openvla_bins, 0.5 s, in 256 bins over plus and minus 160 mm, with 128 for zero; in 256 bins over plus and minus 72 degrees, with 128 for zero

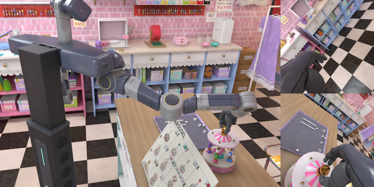R 402 166 1165, -3 89 45, 0 -45 89, 34, tips 15 22 124, 24 71 125, 6 71 125, -10 40 66, -22 39 59. L -451 -141 1700, -3 90 44, -16 43 -89, 96, tips 15 12 123, 21 -106 124, 4 -106 125, -13 -107 122, -28 -104 102. Base. Camera 858, 3 -90 -44

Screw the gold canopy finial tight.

128 128 127 128 128 127 91 128 128 128 128 128 128 128 128 128 128 128 128 128 128 128 128 128 128 128 128 128 255 128 128 128 128 128 128 128 128 128 128 128 128 128 128 128 128 128 128
